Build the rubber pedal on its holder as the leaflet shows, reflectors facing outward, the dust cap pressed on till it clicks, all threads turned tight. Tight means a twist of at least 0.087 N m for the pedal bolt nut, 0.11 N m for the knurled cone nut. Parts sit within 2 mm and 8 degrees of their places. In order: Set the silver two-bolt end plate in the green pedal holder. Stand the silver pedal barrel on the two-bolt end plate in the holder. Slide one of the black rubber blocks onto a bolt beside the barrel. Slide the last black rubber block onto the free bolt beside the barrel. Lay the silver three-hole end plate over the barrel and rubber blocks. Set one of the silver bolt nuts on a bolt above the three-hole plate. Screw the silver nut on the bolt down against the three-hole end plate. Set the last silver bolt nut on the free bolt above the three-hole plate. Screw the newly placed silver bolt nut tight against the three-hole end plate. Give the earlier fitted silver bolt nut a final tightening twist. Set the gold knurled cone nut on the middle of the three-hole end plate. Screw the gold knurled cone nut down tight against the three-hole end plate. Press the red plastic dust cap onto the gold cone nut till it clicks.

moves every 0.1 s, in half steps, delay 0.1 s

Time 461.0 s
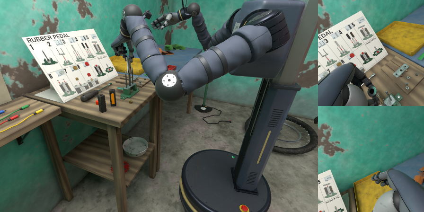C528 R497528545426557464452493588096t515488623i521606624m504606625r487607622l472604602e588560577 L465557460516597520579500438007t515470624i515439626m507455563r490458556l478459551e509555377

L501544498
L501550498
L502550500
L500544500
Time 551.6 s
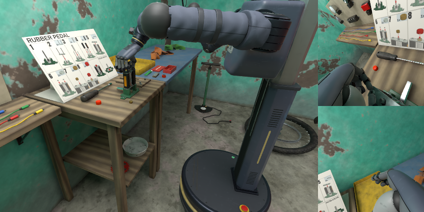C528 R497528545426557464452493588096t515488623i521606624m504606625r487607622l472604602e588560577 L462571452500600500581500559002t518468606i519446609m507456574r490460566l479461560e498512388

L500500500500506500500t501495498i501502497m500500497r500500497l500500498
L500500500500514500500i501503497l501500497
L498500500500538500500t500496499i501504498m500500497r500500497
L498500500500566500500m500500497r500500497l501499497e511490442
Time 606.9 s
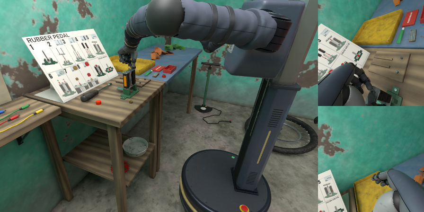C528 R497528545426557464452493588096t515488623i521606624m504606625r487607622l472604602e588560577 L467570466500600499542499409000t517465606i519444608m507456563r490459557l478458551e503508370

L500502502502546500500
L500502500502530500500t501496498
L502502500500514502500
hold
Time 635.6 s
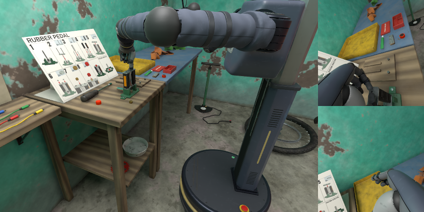C528 R497528545426557464452493588096t515488623i521606624m504606625r487607622l472604602e588560577 L467571467500600500514500401001t517466606i519445608m507455563r490458556l478458551e502514372

L500500498498446500500t500503500i499497500
L500500498500436500500t500505502i499496500e505468495
L501498498500434500500t500502500
L501498496500430500500t500499500i499497500m500501504r500502502l500501501
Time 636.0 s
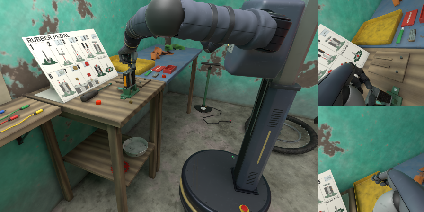C528 R497528545426557464452493588096t515488623i521606624m504606625r487607622l472604602e588560577 L467571466500600500552500415006t517469607i518442608m507455563r490458556l478458551e503508370

L501498498500422500500t500498499m500502507r500502506l501502505
L500500500500414500500i500498500m500502507r500501505l500501504
L500500500500410500500m500500506r500500503l500500504
L502500500500406500500m499499504r500500502l501501504
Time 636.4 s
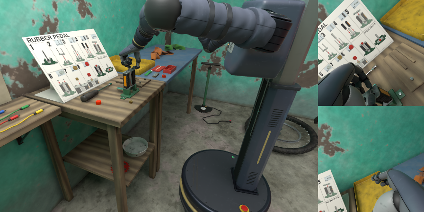C528 R497528545426557464452493588096t515488623i521606624m504606625r487607622l472604602e588559577 L467571466500600500592500460004t517468606i518439608m507457570r490460561l478460555e501505375

L504500499498404500500r500500502e487496581
L504500499498406500500m500500502r500500502l501501503
L504500501498414499500r500500502
L504502501500428498500r500500502e497508564
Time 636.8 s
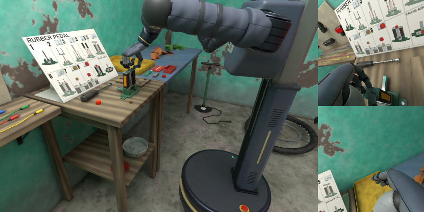C528 R497528545426557464453493588096t515488623i521606624m504606625r487607622l472604602e588560577 L467571465499600501596500529005t517468606i518438608m506457574r490460564l479461559e499505391

L504504499500450498500r500500502
L504502499498470499500
L502500500498486499500
L500500500500496500500
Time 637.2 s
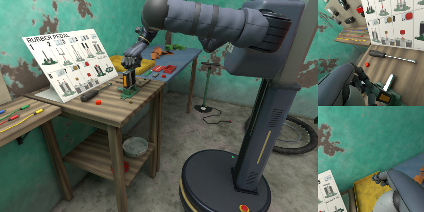C528 R497528545426557464452493588096t515488623i521606624m504606625r487607622l472604602e588560577 L468571465500600500581500559005t517468606i518438608m506457574r490460566l479461560e498507401

hold
hold
Lt500496500i500504500
Lt500495500i500505500
L500500500500502500500t500498500i500505500
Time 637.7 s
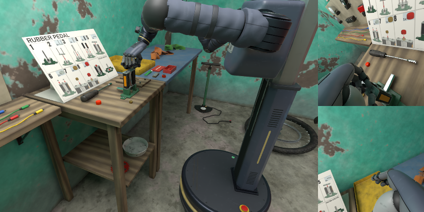C528 R497528545426557464452493588096t515488623i521606624m504606625r487607622l472604602e588560577 L468571465500600500580500560004t517467606i518439608m506457574r490460566l479461560e498507402

Lt500502500i501505500
L500500498500502500500i500501499
L500500500500504500500t501497498i501503498m500500499r500500499l500500499
L500500500500506500500m500500497r500500497l500500498
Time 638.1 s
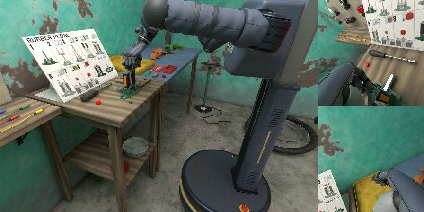C528 R497528545426557464452493588096t515488623i521606624m504606625r487607622l472604602e588560577 L468571465500600500581500559001t517467607i519444608m506457574r490460566l479461560e498507402

L500500500500514500500t501495498i501504498l500500497
L498500500500538500500t500497499m500500497r500500497
L498500500500566500500t500497499m500500497r500499498l501499498e501490446
L496500499500590500500t500496499i500505498r500499498
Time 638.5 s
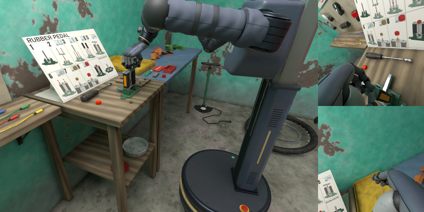C528 R497528545426557464452493588096t515488623i521606624m504606625r487607622l472604602e588560577 L468571465500600500589500546000t518465606i519444608m507457571r490460563l478461557e498506398

L496502501500606500500t501495498m500500498r500499498l500499498e510494407
L498502500500612500500i501506497m500499498
L499502502502608500500t501493497r500499498e518498422
L499502502502594500500i502507497m500500498l500500499
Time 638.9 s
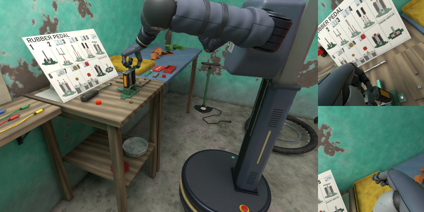C528 R497528545426557464452493588096t515488623i521606624m504606625r487607622l472604602e589559577 L467571466500600499596500471000t518465606i519445608m507456568r490459560l478460555e500505380

L499502502502578500500t501492496i502508496m500500498e510498467
L499502502502570500500t501491496r500500499l500499498
L500502502500568500500i500509495m500500498r500499498
L500502502500568500500t501490495
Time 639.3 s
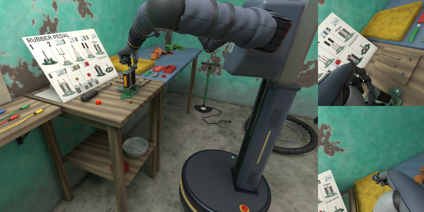C528 R497528545426557464452493588096t515488623i521606624m504606625r487607622l472604602e588560577 L467571466500600500554500416000t517465606i520445608m507456565r490458558l478459553e503506371

L500502502500564500500i502510494m500499498r500499498l501499499e494550501
L500502500500550500500
L500502500500532500500
L502502501500514500500
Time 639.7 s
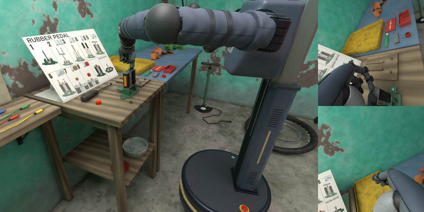C528 R497528545426557464452493588096t515488623i521606624m504606625r487607622l472604602e588560577 L467571467500600500518500402000t517465606i525446608m507455563r490457557l479458552e502513371

L502502501500504500500t503489494l500500499
L500502500
hold
L500502500500498500500t503493497i495506496
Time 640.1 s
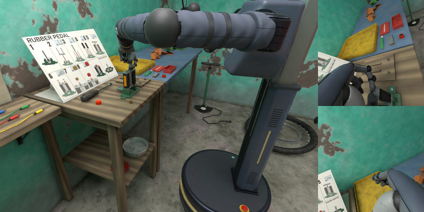C528 R497528545426557464452493588096t515488623i521606624m504606625r487607622l472604602e588560577 L467571467500600500512500401000t516465606i526447608m507455563r490457556l478458551e502515371

L500502500500494500500t500498499i497502498
L500502498498484500500t500501500i502500500
L498502499498462500500t500503501i504499500
L500500498500444500500t500504500i503497500
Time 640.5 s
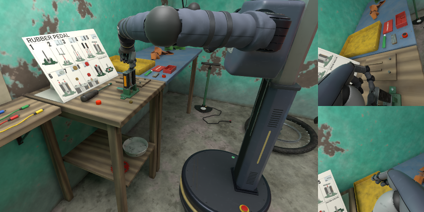C528 R497528545426557464452493588096t515488623i521606624m504606625r487607622l472604602e588560577 L467571467500600500521500402000t516466606i525446607m507455563r490457556l478458551e502514371

L501498496500436500500t500504500i502497500
L501498496500432500500t500501499i498494500m500501504r500501504l501502502
L500498500500428500500t501498500i495495501m500500506l501502505
L500498500500420500500i493496501m500500506r500503505l500501504
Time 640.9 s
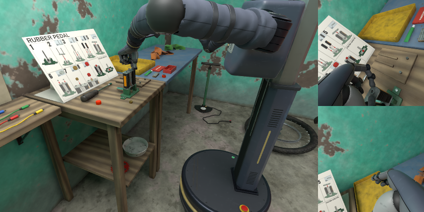C528 R497528545426557464452493588096t515488623i521606624m504606625r487607622l472604602e588560577 L467571466500600500565499424006t516469606i526441608m507456566r490458558l479459552e503506371

L501498498500414500500i495499500m500500506r500502504l500501502
L501500498500408500500i496500500m500501505r500502503l500500503
L502500500498404500500r500500502
L504500499498404500500r500500502l500500503e487498581
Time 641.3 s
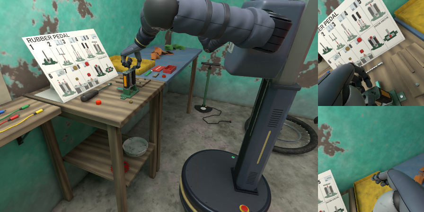C528 R497528545426557465452493588096t515488623i521606624m504606625r487607622l472604602e588560577 L467571465500600501598500481005t517467607i519439608m507456573r490461563l479460557e500505379

L504502499498408500500
L504502499498418499500r500500502e495506573
L504502501500432498500l500500501
L504502501500454498500t501500500
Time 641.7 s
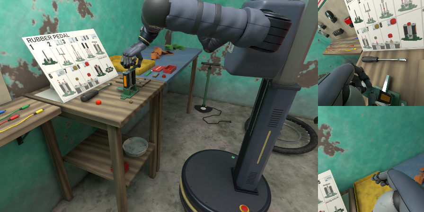C528 R497528545426557464452493588096t515488623i521606624m504606625r487607622l472604602e588560577 L468571465500600501590500544005t517467607i519439608m507456574r490460565l478461559e498505396

L502502500498474499500
L502500500498488500500
L500500500500496500500
hold
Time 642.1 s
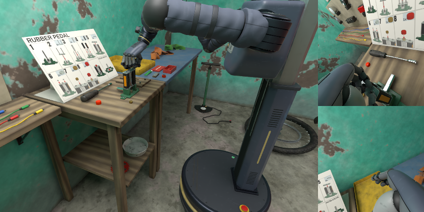C528 R497528545426557464452493588096t515488623i521606624m504606625r487607622l472604602e588560577 L468571465500600500580500560005t518468607i519439608m507456574r490460566l478460559e498507402

hold
Lt500495500i500505500
L502500500500502500500
Lt499501500i500506500
L500502498500502500500
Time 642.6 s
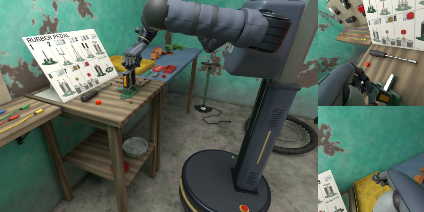C528 R497528545426557464452493588096t515488623i521606624m504606625r487607622l472604602e588560577 L468571465500600500580500560000t518465607i518442608m507456574r490460566l478460559e498507402

Lt500498498i501504498r500499499
L500502500500504500500m500500498r500499498l501500498
L500500502500506500500t501495498i501503498m500500497r500500497
L500500500500514500500i501504498m500500497r500500497l500500497
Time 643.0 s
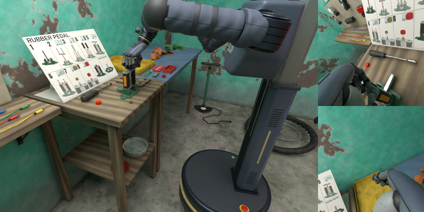C528 R497528545426557464452493588096t515488623i521606624m504606625r487607622l472604602e588560577 L468571465500600500582500558000t517465606i519445608m507456573r490459564l479460558e498507401

L498500500500538500500m500500498e501488469
L498502500500566500500i500505497m500500498r499499498
L496502501500592500500t500496499i500506497m500500498l500499499e505490420
L496502501500606498500t500495498i501506497m500500498r500499498l500499498
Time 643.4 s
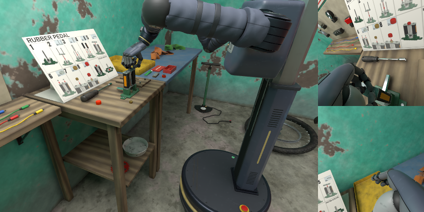C528 R497528545426557464452493588096t515488623i521606624m504606625r487607622l472604602e588559577 L468571465500600500595500532000t518465606i519445608m507456570r490459562l478460556e498505395

L498502500501610498500e515502408
L498502500502610500500t500493497i501507496m500500498r500499498e517498420
L499502502502596501500t500492497i501508496m500500498l501500499
L499502502502578501500i502509495m500500498r500500498l501500498e510502465
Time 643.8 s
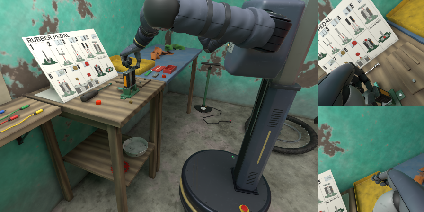C528 R497528545426557464452493588096t515488623i521606624m504606625r487607622l472604602e588559577 L467571466501600499588499452000t518465606i519445608m507456568r490458560l478459554e501504376

L499502502502570500500t501491496m500499498r500500498
L499502502500568500500
L499502502500568500500t501490495i502510493m500500498r500499499l500499499
L500502502502564500500
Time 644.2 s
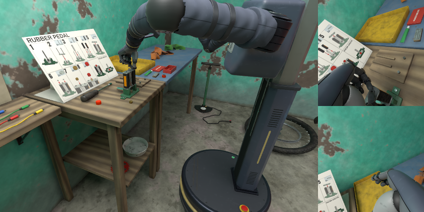C528 R497528545426557464452493588096t515488623i521606624m504606625r487607622l472604602e589559577 L467571466500600499549500413000t518465606i519445608m507455565r490458558l479459552e503506371

L500502502502548500500
L500502500500530500500
L502502500500516500500m500499499r499499499l500500499
hold
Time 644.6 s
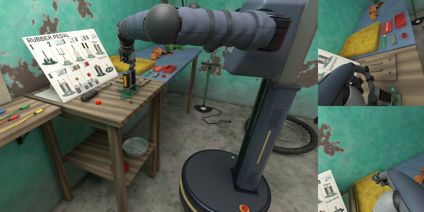C528 R497528545426557464452493588096t515488623i521606624m504606625r487607622l472604602e589559577 L467571467500600500514500401000t517465606i524446608m507456564r490457557l478458552e502513371

hold
Lt502490495i497510494
Lt501496498i498505497
Lt500501500i501500500
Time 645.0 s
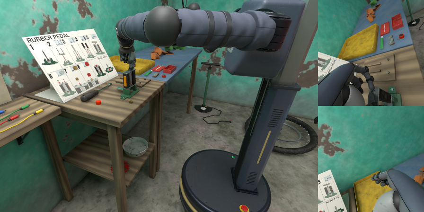C528 R497528545426557464452493588096t515488623i521606624m504606625r487607622l472604602e589559577 L467571467500600501511501401000t517465606i523446608m507455563r489457556l478458551e502514371

Lt500502500i501498500
Lt500503500i501497500
Lt500505500i501495500
Lt500503500i500495500m500501502r500501501l500500501
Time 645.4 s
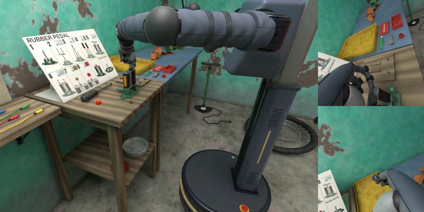C528 R497528545426557464452493588096t515488623i521606624m504606625r487607622l472604602e589559577 L467571467500600500511500401005t517469606i524443608m507455563r489457556l478458551e502514371

Lt500501500i498496500m500501505r500500503
L500498500t500498500i496497500m500500506r500501504l501502505
L500494500500490500500i495498500m499500506l501501503
L500488498500478502500i497499500m499500505r500502506l501501505
